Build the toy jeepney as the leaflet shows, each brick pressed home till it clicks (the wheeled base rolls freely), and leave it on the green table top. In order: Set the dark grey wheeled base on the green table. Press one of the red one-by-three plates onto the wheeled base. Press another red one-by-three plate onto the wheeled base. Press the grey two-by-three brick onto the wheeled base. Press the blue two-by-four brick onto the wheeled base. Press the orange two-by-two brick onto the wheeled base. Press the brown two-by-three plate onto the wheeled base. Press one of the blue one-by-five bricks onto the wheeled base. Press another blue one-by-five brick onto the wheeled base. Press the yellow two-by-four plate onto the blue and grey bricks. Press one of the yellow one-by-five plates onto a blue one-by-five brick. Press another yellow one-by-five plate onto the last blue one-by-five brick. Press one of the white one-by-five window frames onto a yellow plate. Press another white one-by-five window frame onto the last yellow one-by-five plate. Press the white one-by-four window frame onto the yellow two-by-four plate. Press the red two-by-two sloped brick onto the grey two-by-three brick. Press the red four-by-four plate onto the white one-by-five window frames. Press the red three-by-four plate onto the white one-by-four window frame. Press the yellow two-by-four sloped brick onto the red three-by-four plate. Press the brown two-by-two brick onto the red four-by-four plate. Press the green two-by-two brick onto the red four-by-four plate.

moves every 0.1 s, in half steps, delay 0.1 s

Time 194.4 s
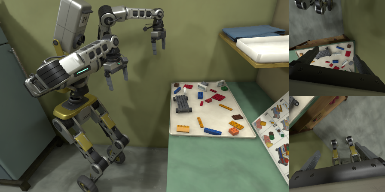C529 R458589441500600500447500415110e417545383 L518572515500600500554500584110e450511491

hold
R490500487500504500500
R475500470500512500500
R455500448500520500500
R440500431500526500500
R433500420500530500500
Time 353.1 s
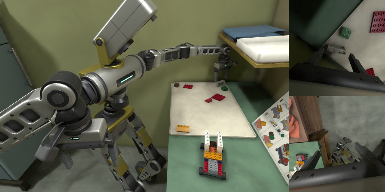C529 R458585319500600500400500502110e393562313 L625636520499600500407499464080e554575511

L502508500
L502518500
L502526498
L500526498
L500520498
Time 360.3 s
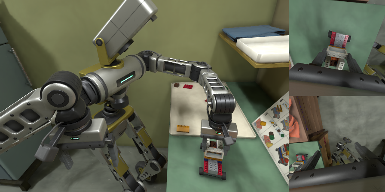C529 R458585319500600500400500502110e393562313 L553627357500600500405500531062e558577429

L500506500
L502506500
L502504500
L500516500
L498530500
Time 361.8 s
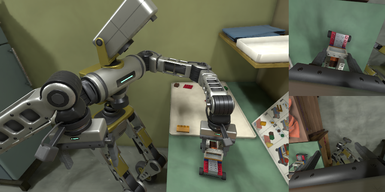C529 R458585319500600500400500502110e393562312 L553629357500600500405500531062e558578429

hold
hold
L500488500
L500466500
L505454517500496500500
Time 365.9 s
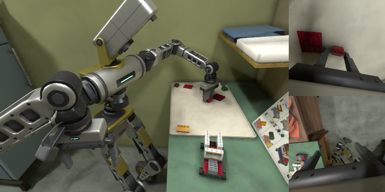C529 R458585319500600500400500502110e393562312 L588647474499600500412500452048e542569525

hold
L500500500500500500460
L500500500500500500460
L500500500500500500460
L500500500500500500490
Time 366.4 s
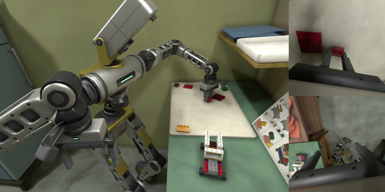C529 R458585319500600500400500502110e393562313 L588647474500600500412500452030e542569525

L500500500500500500490
L500500500500500500490
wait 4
L500486500
L499468496
L493454473500488498500
L483448444500474500500
L475454417500464500500
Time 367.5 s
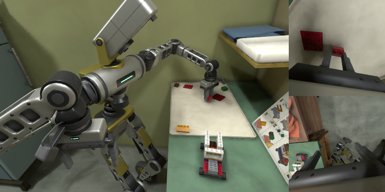C529 R458585319500600500400500502110e393562312 L588643474500600500413500451030e541569525

L470466402500456500500
L469476394500448500500e553518449
L469478394498444500500
L469476394498442500500
L467478394500440502500
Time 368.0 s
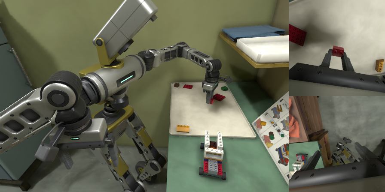C529 R458585319500600500400500502110e393562312 L580633449500600500438500422030e553573514

L468480392500440500500
L468480392500440500500
L467478394500440500500
L467478394500440500500e531500400
L469478394498440500500
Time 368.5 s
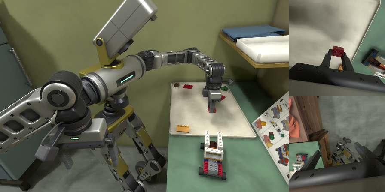C529 R458585319500600500400500502110e393562312 L571626418500600500493500400030e565578489

L469478394498440500500
L469482394500440500500
L468484392500440498500
L466484393500440498500
L467486394500440500500
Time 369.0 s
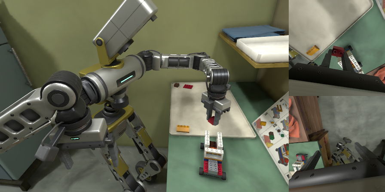C529 R458585319500600500400500502110e393562313 L562621389500600500547500412030e568577460

L468490392498440500500
L468492392498442500500
L466496393498448498500
L469500394498454498500
L474516411500462498500
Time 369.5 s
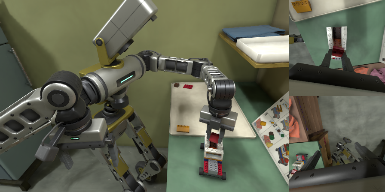C529 R458585319500600500400500502110e393562312 L554618363499600501583501444030e560575431

L481534436500470500500
L491554465498482500500
L500564488
L502556500
L502538502
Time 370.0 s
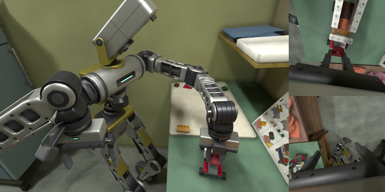C529 R458585319500600500400500502110e393562313 L549627346500600500595500468030e550578418

L500520502500500500500
hold
L500500500
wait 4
L500502500
hold
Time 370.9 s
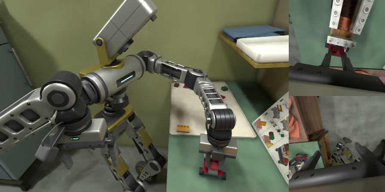C529 R458585319500600500400500502110e393562313 L549634346500600500595500468030e550580418

L500506500
L500506500
L502506500
L504506499
L502518500
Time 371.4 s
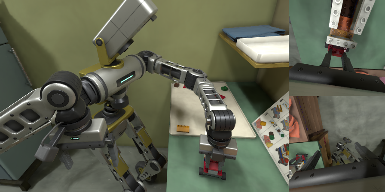C529 R458585319500600500400500502110e393562313 L549635346500600500595500468030e550581418

L498530502
L498528502
hold
L500516502
L500506502
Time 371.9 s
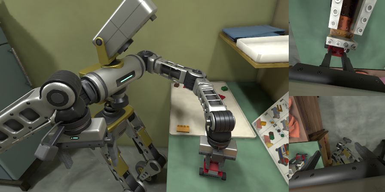C529 R457585319500600500400500502110e393562313 L549636346500600499595500468030e549581418

L500504502
hold
hold
hold
L500504502500500500510
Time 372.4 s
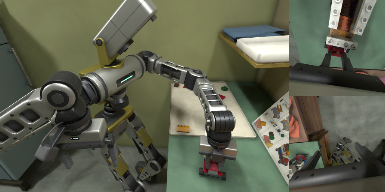C529 R458585319500600500400500502110e393562313 L549636346500600499595500468030e549581418

L500504502500500500509
hold
hold
L500496500
L500482500
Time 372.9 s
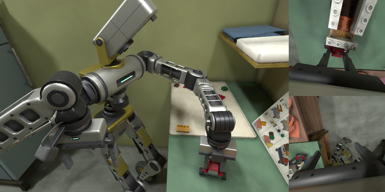C529 R458585319500600500400500502110e393562313 L549636346500600499595500468039e550582418

L500464500
L500444500
L501432504500504500500
L511440522500516500500
L522456547502528500500
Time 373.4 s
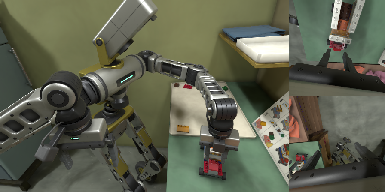C529 R458585319500600500400500502110e393562313 L549623347500600499594500466039e551576419

L530476567502534500500
L534492581500536500500
L536502587500538502500
L538506586500538502540
L537508584502536500500
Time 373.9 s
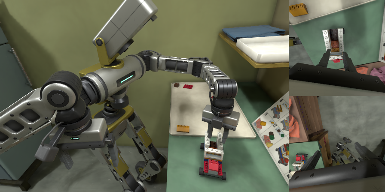C529 R458585319500600500400500502110e393562313 L557619364500600499580500440039e562575436

L537508584502536500500
L535508585500536500500
L536508587500536502500
L538510586502536502500
L537510584502536500500
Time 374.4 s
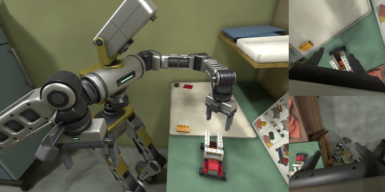C529 R458585319500600500400500502110e393562313 L568621390500600500553500415079e568576459

L537514582500536500500
L537516584500536500500
L537516584500538500500
L535516583500538500500
L535518583500536500500
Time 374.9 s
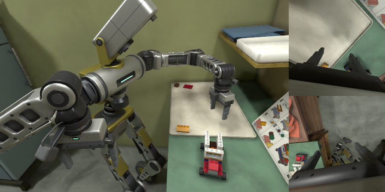C529 R458585319500600500400500502110e393562313 L578625412500600499521499402079e567577481

L537518584502536500500
L537518584502536500500
L537518584500536500500
L535518585500538500500
L537518584500538500500
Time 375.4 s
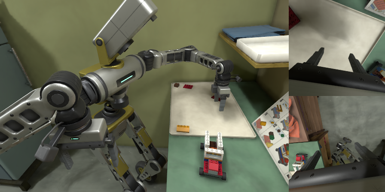C529 R458585319500600500400500502110e393562313 L588630435500600500487500401079e561576500

L537518582500536500500
L535518583500536500500
L535518583500538500500
L537518584502538500500
L537518584502538500500
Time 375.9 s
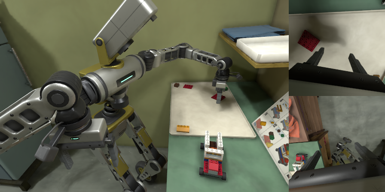C529 R458585319500600500400500502110e393562313 L597635457499600500454499411079e553574513

L535518583500536500500
L534518577500536500500
L530516567500536498500
L522510551500534498500
L513506536500528500500
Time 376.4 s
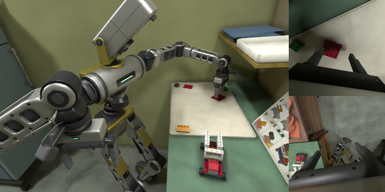C529 R458585319500600500400500502110e393562313 L606639476500600500430500429079e548572519

L507504517500518500500
hold
hold
hold
L500510500
L500522500500502500500
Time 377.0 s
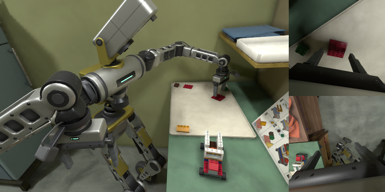C529 R458585319500600500400500502110e393562313 L607640481500600500421500439079e548572519

L500532500
L500534500
L500526500
L500516500
hold
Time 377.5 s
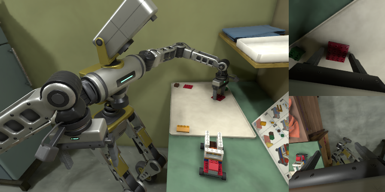C529 R458585319500600500400500502110e393562313 L607647481500600500420500440079e549574518

hold
L500500500500500500460
L500500500500500500460
L500500500500500500460
L500500500500500500490
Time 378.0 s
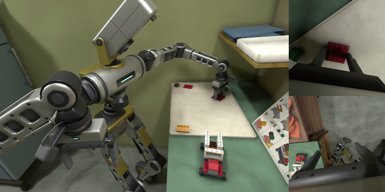C529 R458585319500600500400500502110e393562313 L607648481500600500420500440062e549574518

L500500500500500500490
L500500500500500500490
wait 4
L500484500
L499468496
L489454476500508500500
L478450451500518500500
L467456427500522500500
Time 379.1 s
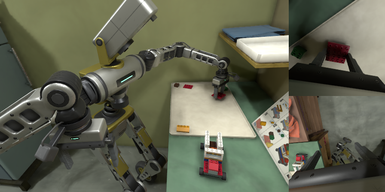C529 R458585319500600500400500502110e393562313 L607642479500600500419500441062e548573519

L460468412500522500500
L457478407500522500500e524504475
L456482405500522500500e528500468
L457482407500522502500e531502461
L457480407500522502500e532510455
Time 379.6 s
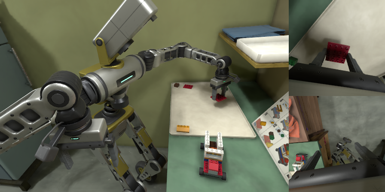C529 R458585319500600500400500502110e393562312 L596634456501600500409501459062e553573514

L457482407500522500500e534512446
L456484405500522500500
L456482405498522500500
L457480407498522500500
L457480407500522500500
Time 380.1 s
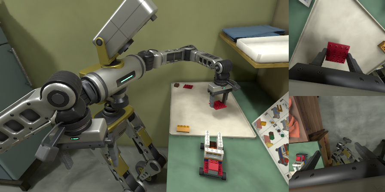C529 R458585319500600500400500502110e393562313 L585629431500600500402500479062e561576499

L458480404500522500500
L458482404500522500500
L457482407498522500500
L457482407498522500500e512492408
L457482407500522500500
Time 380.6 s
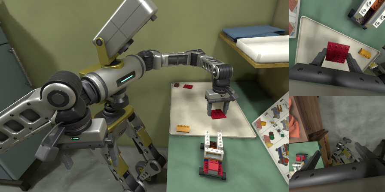C529 R458585319500600500400500502110e393562313 L573624406500600500400500500062e568577477

L457482407500522500500
L457484407500522500500
L460490414498522500500
L467500425498522500500
L478514449498520500500
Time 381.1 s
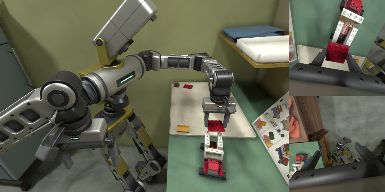C529 R458585319500600500400500502110e393562312 L562619381500600500402500520062e567575452

L489524474500516500500
L496520493
hold
hold
L500500500500502500500
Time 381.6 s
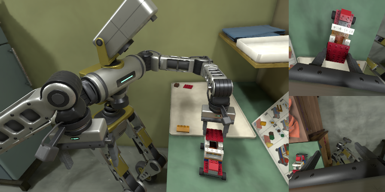C529 R458585319500600500400500502110e393562312 L558623374500600500405500531062e565576445

hold
L500500500500500500500
hold
hold
L500502500
L498504500500502500500
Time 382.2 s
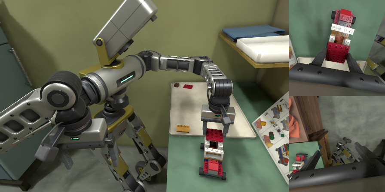C529 R458585319500600500400500502110e393562312 L558623374500600500405500531062e566576445

L498506500
L500506500
L502504500
L504504499
L500518500
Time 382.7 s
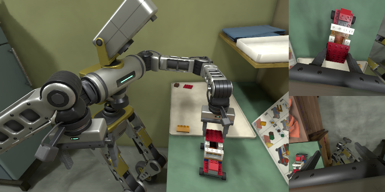C529 R458585319500600500400500502110e393562312 L558624374500600500405500532062e565577445

L496530501
L496532503
L498526502
L499516504
L501506504
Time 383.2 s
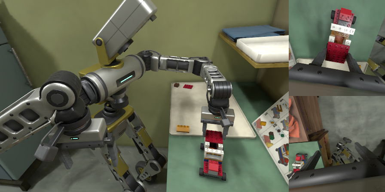C529 R457585319500600500400500502110e393562313 L558625373500600499405500532062e565577445

L500502502
hold
hold
hold
L500502500502500500510
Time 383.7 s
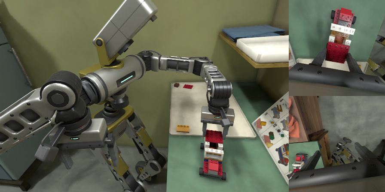C529 R458585319500600500400500502110e393562312 L558625374500600499405500532062e566577445

L500502500502500500509
hold
hold
L500498500
L500486500
L499472506
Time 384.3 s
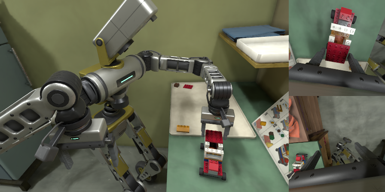C529 R458585319500600500400500502110e393562312 L558625374500600500405500532071e565577445

L502464532
L504466562500502500500
L508484590500504500500
L509502604500504500500
L508514611500504500500
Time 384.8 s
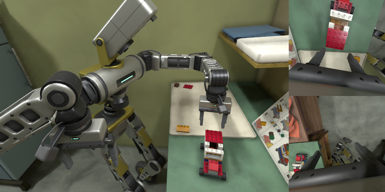C529 R458585319500600500400500502110e393562312 L559618386500600500406500534071e568574456

L506516613500504502509
L506518613500504502500
L508518611
L508518611502504500500
L508518613502504500500
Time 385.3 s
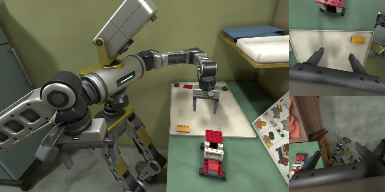C529 R458585319500600500400500502110e393562313 L561622415500600499407501537080e566576488

L508518611502504500500
L508518611500504502500
L508518611500504502500
L508518613
L508518613502504500500
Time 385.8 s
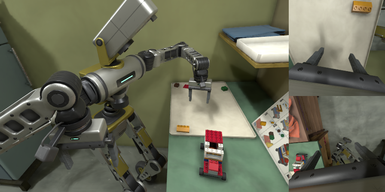C529 R458585319500600500400500502110e393562312 L563627442500600499408500540080e550572517

L508518611
L508518611500504500500e409468557
L508516611500504500500e411472546
L508516611e417474535
L508518611502504500500e427474525
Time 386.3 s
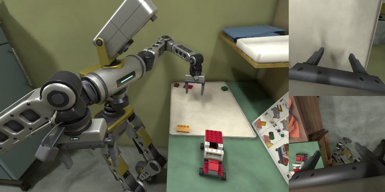C529 R458585319500600500400500502110e393562313 L565632475500600499410500544080e526563534

L508518613e431476520
L508516613500504500500e440482514
L508518611500504500500e449490510
L507518609500504500500
L508516600502504500500
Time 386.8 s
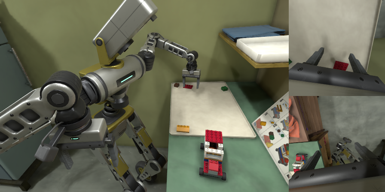C529 R458585319500600500400500502110e393562313 L568636505500600499411500546080e508557539

L506514591502504500500
L503510569500504500500
L503508546500504500500
L503504524
hold
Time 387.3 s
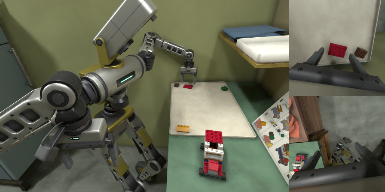C529 R458585319500600500400500502110e393562313 L569640526500600499413501549080e504557540

hold
hold
hold
L500510498
L500522498
L500530500e510512500
